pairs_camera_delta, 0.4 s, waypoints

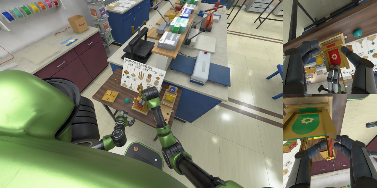R -2 62 783, -37 50 78, -36 69 -62, 16, tips 0 -17 145, 12 16 146, -12 17 147. L -91 178 757, 33 -4 94, -60 -78 18, 55, tips 0 37 145, 12 -36 147, -12 -36 146. Base. Camera 844, 0 -55 -83

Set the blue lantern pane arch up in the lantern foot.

R: position x=+2 y=-12 z=-16 grip=+1 thumb thumb_x=+0 thumb_y=+0 thumb_z=+0 index index_x=+0 index_y=+1 index_z=+0 middle middle_x=+0 middle_y=+1 middle_z=+0 | L: position x=+0 y=+0 z=+0 grip=+1 thumb thumb_x=+0 thumb_y=+0 thumb_z=+0 index index_x=+0 index_y=+0 index_z=+0 middle middle_x=+0 middle_y=+0 middle_z=+0 | base forward=+0 left=+0 turn_left=+0.0
